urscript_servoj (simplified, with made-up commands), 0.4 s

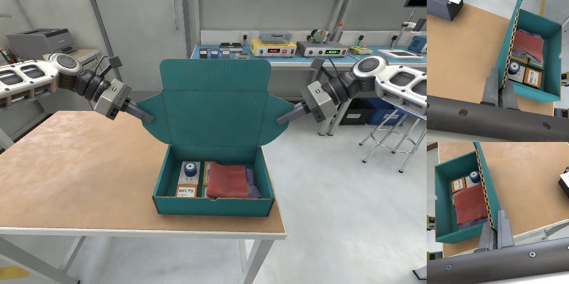R joints 82 49 -79 71 129 -70 -68, 557 -193 195, 11 76 -64, 99 -15 0, 3. L joints 90 46 -93 66 139 -68 -75, 566 182 195, 8 -76 -64, -99 -11 0, 3. Torso joints 390. Base. Head 0 40. Camera 125 0 473, 77 0 -64, 0 -100 0
right: servoj([1.4296, 0.8603, -1.3839, 1.2389, 2.2496, -1.2153, -1.1819])
right: rq_move(249)
left: servoj([1.5733, 0.7977, -1.6282, 1.1505, 2.4277, -1.1902, -1.3028])
left: rq_move(249)
set_torso([0.390])
set_base([0.000, 0.000, 0.0000])
set_head([-0.0015, 0.6987])

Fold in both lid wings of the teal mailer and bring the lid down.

right: servoj([1.4293, 0.9809, -1.4130, 1.4830, 2.1483, -0.9937, -0.9143])
right: rq_move(243)
left: servoj([1.6021, 0.9245, -1.6671, 1.4086, 2.3309, -0.9460, -1.0533])
left: rq_move(244)
set_head([-0.0036, 0.6995])
